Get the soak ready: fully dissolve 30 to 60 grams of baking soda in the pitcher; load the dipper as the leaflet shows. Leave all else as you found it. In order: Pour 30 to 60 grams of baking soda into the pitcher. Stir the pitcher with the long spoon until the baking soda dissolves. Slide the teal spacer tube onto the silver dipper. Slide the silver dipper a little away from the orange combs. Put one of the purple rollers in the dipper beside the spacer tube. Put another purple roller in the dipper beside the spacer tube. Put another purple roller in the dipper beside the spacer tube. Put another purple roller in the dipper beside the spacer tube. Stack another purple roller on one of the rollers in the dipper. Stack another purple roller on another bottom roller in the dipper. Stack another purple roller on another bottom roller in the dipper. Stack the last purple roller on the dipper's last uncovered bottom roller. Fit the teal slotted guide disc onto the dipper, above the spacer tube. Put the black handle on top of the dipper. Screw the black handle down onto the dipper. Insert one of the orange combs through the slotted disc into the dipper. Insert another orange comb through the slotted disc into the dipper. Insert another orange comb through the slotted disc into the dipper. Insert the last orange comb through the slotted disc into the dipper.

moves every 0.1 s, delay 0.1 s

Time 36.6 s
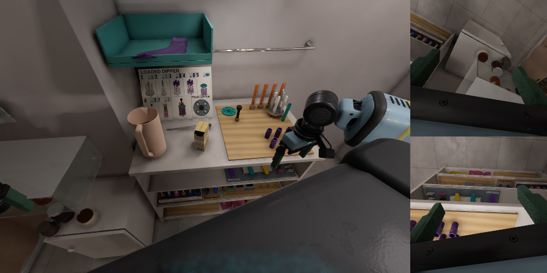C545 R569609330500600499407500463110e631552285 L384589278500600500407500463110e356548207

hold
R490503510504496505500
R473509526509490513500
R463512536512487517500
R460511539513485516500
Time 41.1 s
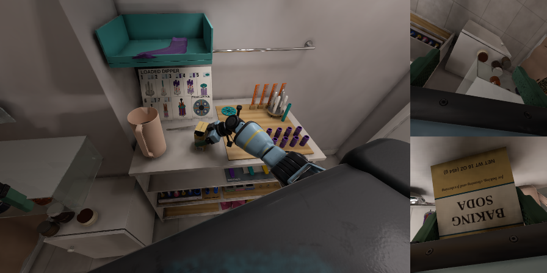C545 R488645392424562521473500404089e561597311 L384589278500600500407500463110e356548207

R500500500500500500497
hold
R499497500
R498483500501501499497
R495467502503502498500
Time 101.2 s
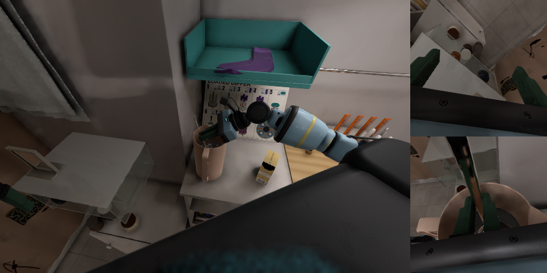C545 R493602349416555499502505600012e603579307 L384589278500600500407500463110e356548207

R515514498500500490500
R514510504503500492500
R510504509505500494500e503492502
R502500511506500499500e500495503
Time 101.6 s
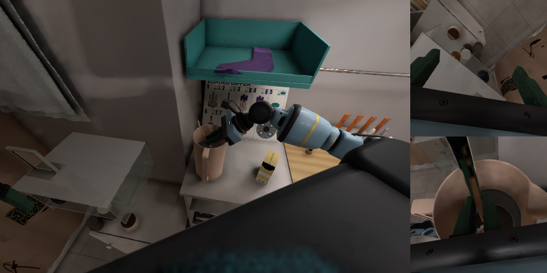C545 R499606351423564501503501600012e605576308 L383589278500600500407500463110e356548207

R494497511506500503500
R487492506504500507500
R484486501502500510500
R486487495498500510500
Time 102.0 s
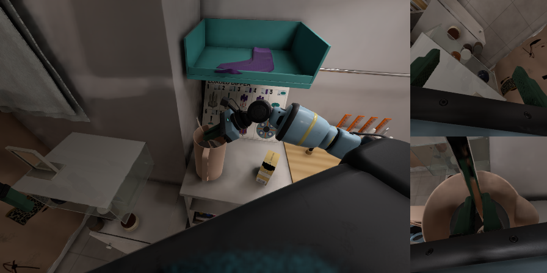C545 R495603353419558505503495600012e604577308 L384589278500600500407500463110e356548207

R491491491494500507500
R499498490493500501500
R506506490494499496500
R512512494496499492500
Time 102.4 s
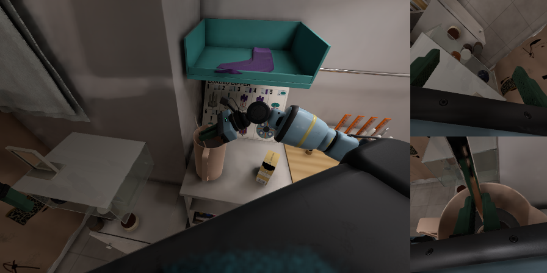C545 R493602349416554500503504600012e604578308 L384589278500600500407500463110e356548207

R515514498499500490500
R514510504503500491500
R510505509505500494500
R502501511506500499500
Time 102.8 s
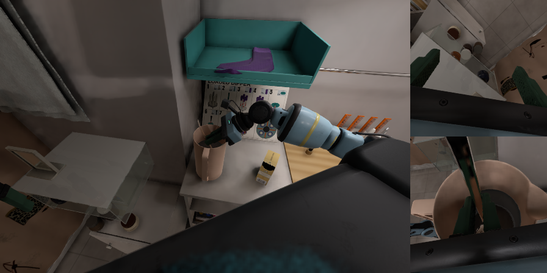C545 R498606350423564501503502600012e605576308 L384589278500600500407500463110e356548207

R494497510506500504500
R487491506504500507500
R484486501502500509500
R486487495498500509500
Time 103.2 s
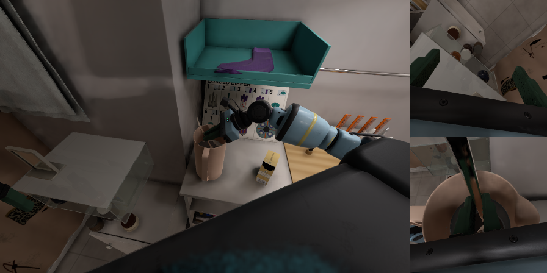C545 R495603353419558505503495600012e604577308 L384589278500600500407500463110e356548207

R491491491495499507500
R499498490493499502500
R506506491493500496500
R512512494496500492500
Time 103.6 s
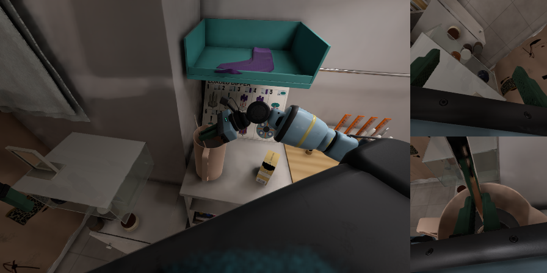C545 R493602349416555500503504600012e603578308 L384589278500600500407500463110e356548207

R516514498500500490500
R514510504503500491500
R510504509505500494500
R502501511506499499500
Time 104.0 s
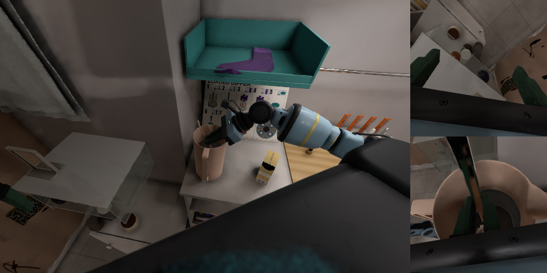C545 R499606351424564502503501600012e605576308 L384589278500600500407500463110e356548207

R494498510506499504500
R487491506504500508500
R484486501501500510500
R486487495498500509500
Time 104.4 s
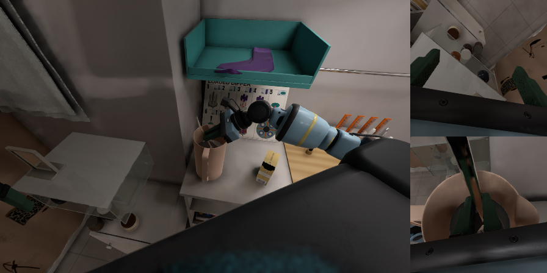C545 R495603353419558505502495600012e604577308 L384589278500600500407500463110e356548207

R491491491495500506500
R499498490493500501500
R506506491493500496500
R512512494496500492500
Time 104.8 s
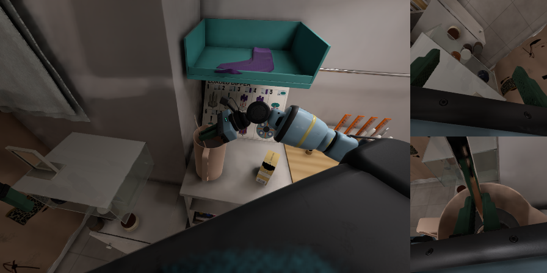C545 R493602349416555500503504600012e603578308 L384589278500600500407500463110e356548207

R515514498500500490500
R514510504503499491500
R511504508504499494500
R506501506503500497500
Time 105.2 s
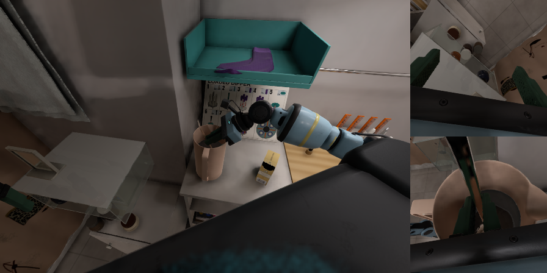C545 R499606351424564501502501600012e605576308 L384589278500600500407500463110e356548207

hold
R500500500
hold
hold
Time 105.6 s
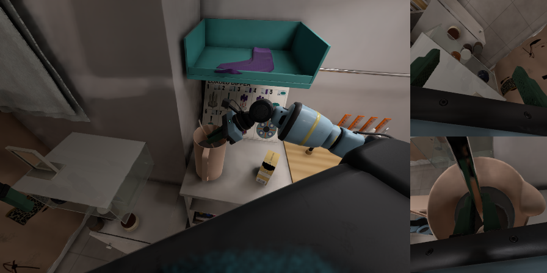C545 R499606351424565502502500600012e605575308 L384589278500600500407500463110e356548207

hold
hold
hold
hold
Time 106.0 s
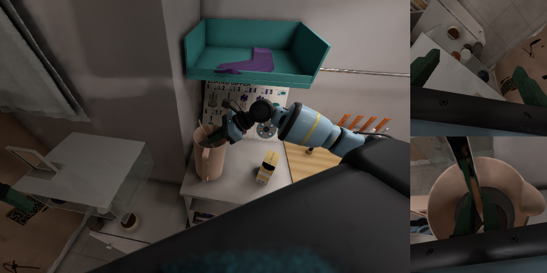C545 R499606351424565502503500600012e605576308 L384589278500600500407500463110e356548207

hold
hold
hold
hold
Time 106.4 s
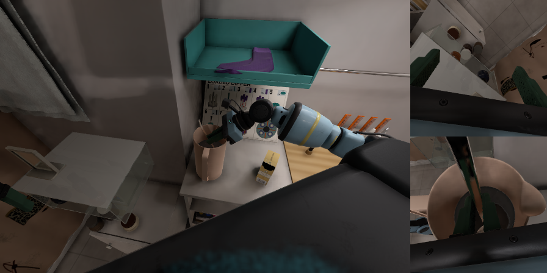C545 R499606351424565502503500600012e605576308 L384589278500600500407500463110e356548207

hold
hold
hold
hold
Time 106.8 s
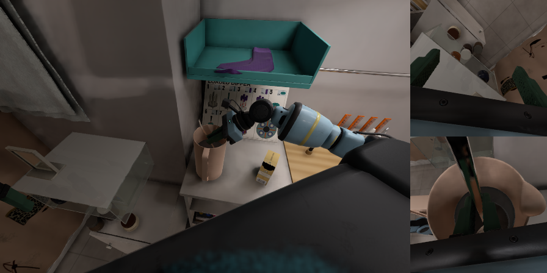C545 R499606351424565502502500600012e605576308 L384589278500600500407500463110e356548207

hold
hold
hold
hold
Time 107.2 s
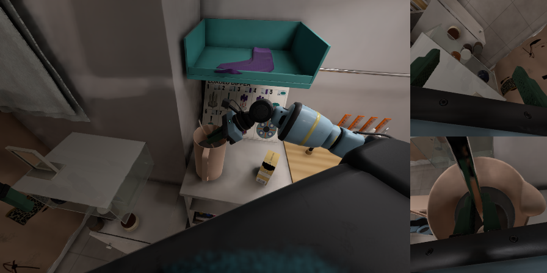C545 R499606351424565502502500600012e605576308 L384589278500600500407500463110e356548207

hold
hold
hold
hold
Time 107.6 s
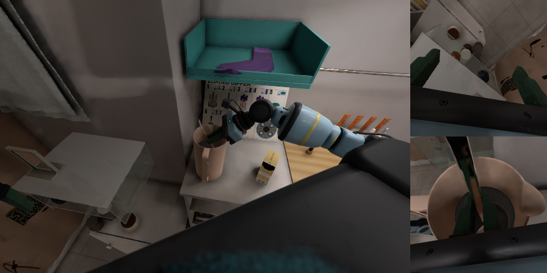C545 R499606351424565502502500600012e605576308 L384589278500600500407500463110e356548207

hold
hold
hold
hold
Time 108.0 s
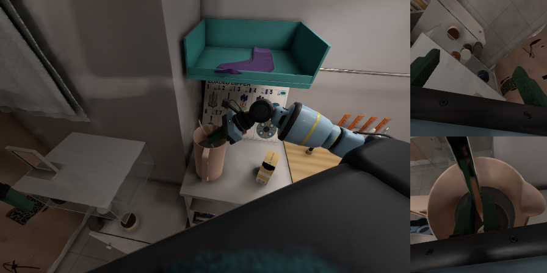C545 R499606351424565502502500600012e605576308 L384589278500600500407500463110e356548207

hold
hold
hold
hold
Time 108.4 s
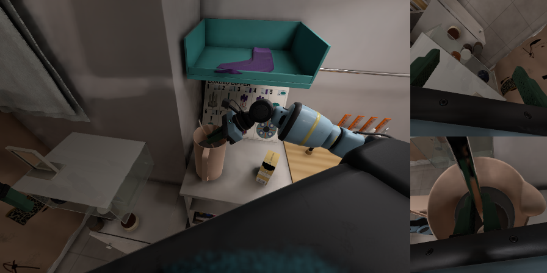C545 R499606351424565502502500600012e605576308 L384589278500600500407500463110e356548207

hold
hold
hold
hold
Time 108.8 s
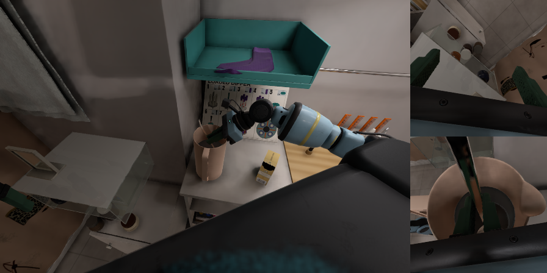C545 R499606351424565502502500600012e605576308 L384589278500600500407500463110e356548207

hold
hold
hold
hold
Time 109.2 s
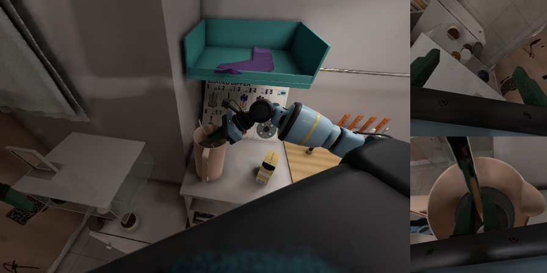C545 R499606351424565502502500600012e605576308 L384589278500600500407500463110e356548207

hold
hold
hold
hold
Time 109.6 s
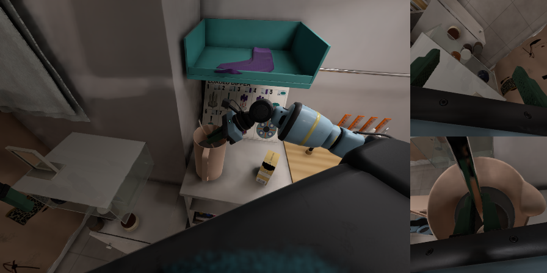C545 R499606351424565502502500600012e605576308 L384589278500600500407500463110e356548207

hold
hold
hold
hold
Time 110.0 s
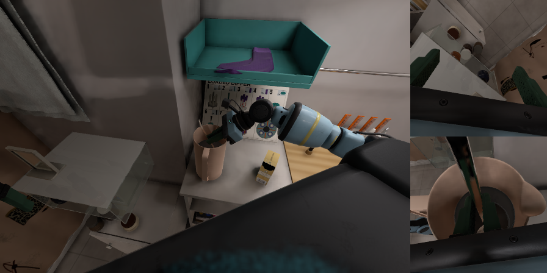C545 R499606351424565502502500600012e605576308 L384589278500600500407500463110e356548207

hold
hold
hold
hold
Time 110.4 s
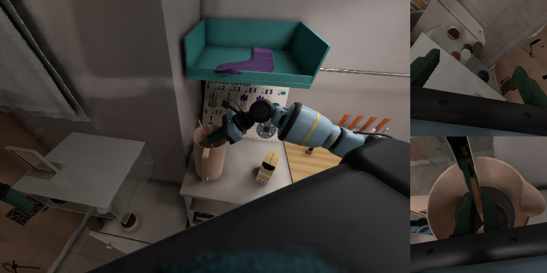C545 R499606351424565502502500600012e605576308 L384589278500600500407500463110e356548207

hold
hold
hold
hold
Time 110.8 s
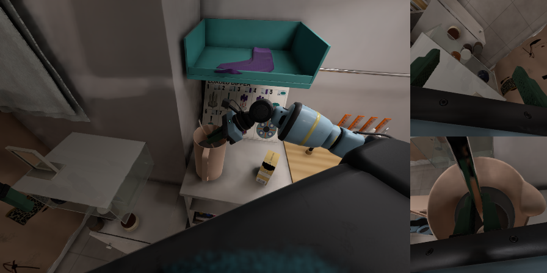C545 R499606351424565502502500600012e605576308 L384589278500600500407500463110e356548207

hold
hold
hold
hold
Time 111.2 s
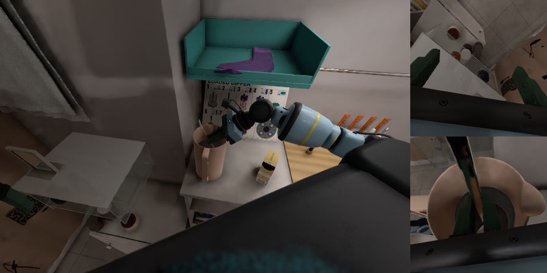C545 R499606351424565502502500600012e605576308 L384589278500600500407500463110e356548207

hold
hold
hold
hold
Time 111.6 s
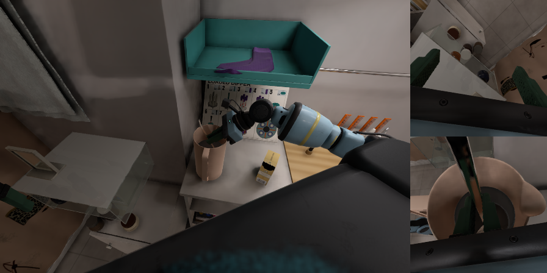C545 R499606351424565502502500600012e605576308 L384589278500600500407500463110e356548207

hold
hold
hold
hold
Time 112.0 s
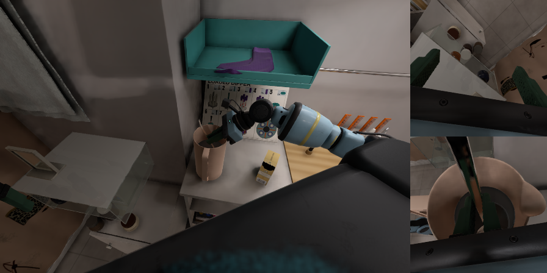C545 R499606351424565502502500600012e605576308 L384589278500600500407500463110e356548207

hold
hold
hold
hold
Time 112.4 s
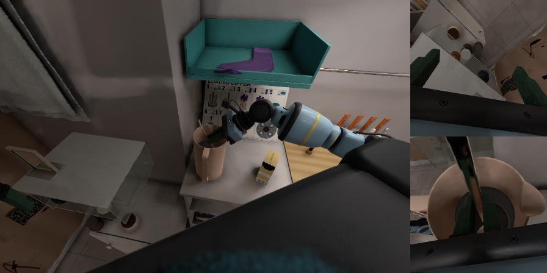C545 R499606351424565502502500600012e605576308 L384589278500600500407500463110e356548207

hold
hold
hold
hold
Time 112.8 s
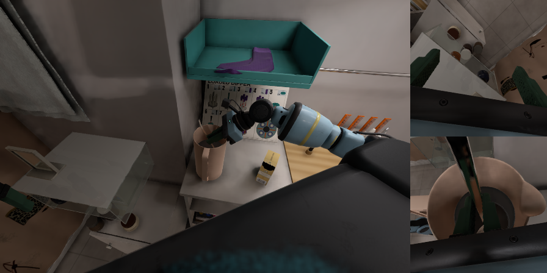C545 R499606351424565502502500600012e605576308 L384589278500600500407500463110e356548207

hold
hold
hold
hold
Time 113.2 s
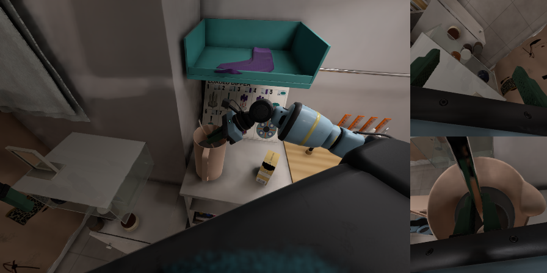C545 R499606351424565502502500600012e605576308 L384589278500600500407500463110e356548207

hold
hold
hold
hold
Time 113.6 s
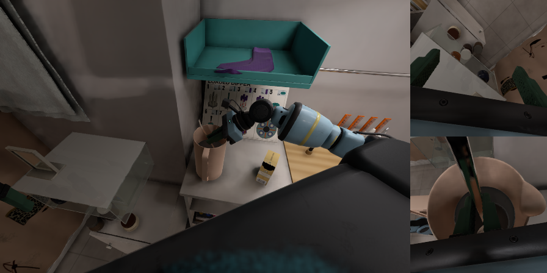C545 R499606351424565502502500600012e605576308 L384589278500600500407500463110e356548207

hold
hold
R497499505503500502500
R492497508506500504500
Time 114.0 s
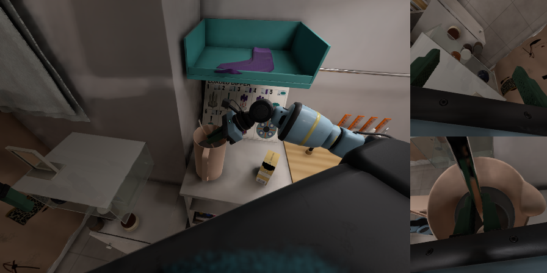C545 R499606352423564503502498600012e605576308 L384589278500600500407500463110e356548207

R487492506504500508500
R485487501501500510500
R487487495498500509500e498503500
R491490491495500507500e499501500
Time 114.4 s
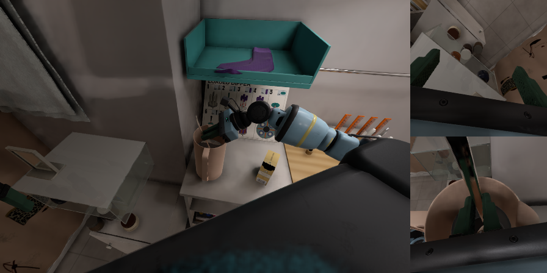C545 R493601352416554504503496600012e603578308 L384589278500600500407500463110e356548207

R499498490493500501500e501499500
R506506490493499496500e502496500
R512512494496499492500
R515513499500500490500
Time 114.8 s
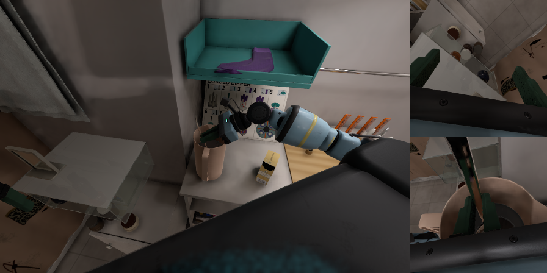C545 R494602349417556499502505600012e604578308 L383589278500600500407500463110e356548207

R514511504503500491500
R510505508505500494500
R502500511506500499500
R494497511506500504500
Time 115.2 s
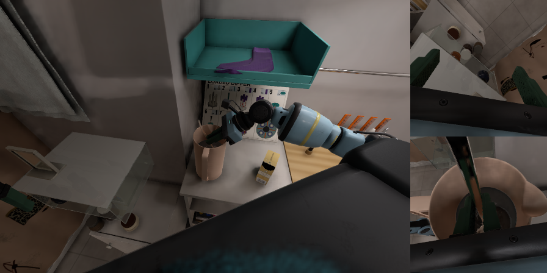C545 R499606352423564503503498600012e605575308 L383589278500600500407500463110e356548207

R487491506504500508500
R484486501501500510500
R486487495498500509500
R491492491495499506500
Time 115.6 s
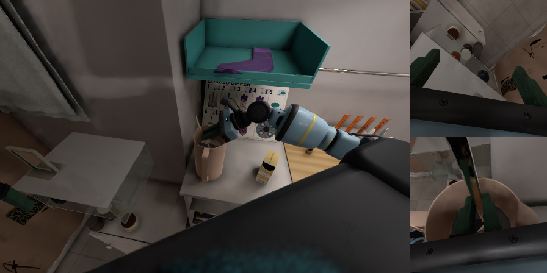C545 R493601353416554504503497600012e603578308 L383589278500600500407500463110e356548207

R499498490493499501500
R506505490493500496500
R512511494496500492500
R516514498500500490500
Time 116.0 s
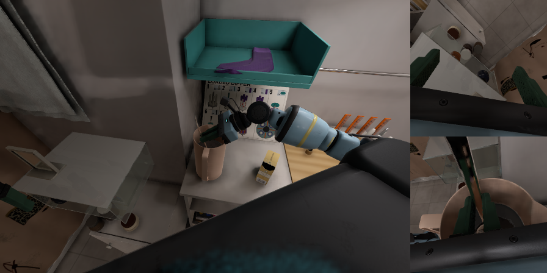C545 R495603349418558499502505600012e604577308 L383589278500600500407500463110e356548207

R514510504503500491500
R510505509505500494500
R502501511506500499500
R493497510506499504500
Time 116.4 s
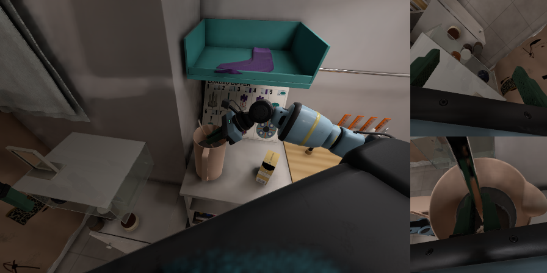C545 R499606352423564503503498600012e605575308 L383589278500600500407500463110e356548207

R487491506504499508500
R484487502501500510500
R486488495498500509500
R491491491495500506500
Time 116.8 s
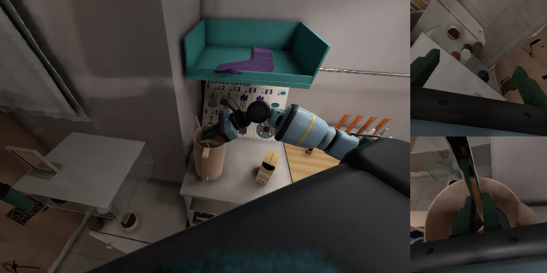C545 R493602353416554504502497600012e603578308 L383589278500600500407500463110e356548207

R499498490493500501500
R506505490493500496500
R512511494496500492500
R516514498500500490500
